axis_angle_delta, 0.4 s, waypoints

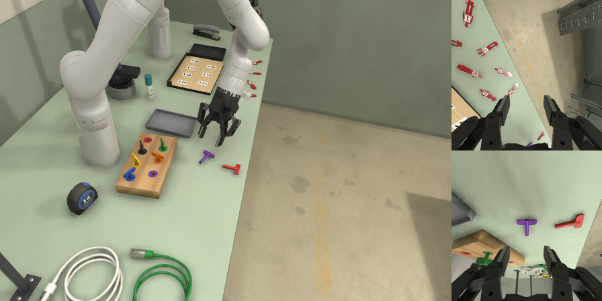R 377 -256 80, -25 -49 -84, 89 -45 0, 56. L 459 180 211, 49 -19 -85, 74 -42 53, 56. Camera 442 -947 717, -2 71 -71, 99 11 9

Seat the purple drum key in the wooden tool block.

right position: 0.1 0.0 -5.3; rotation: 0.18 -0.07 0.98 0.4
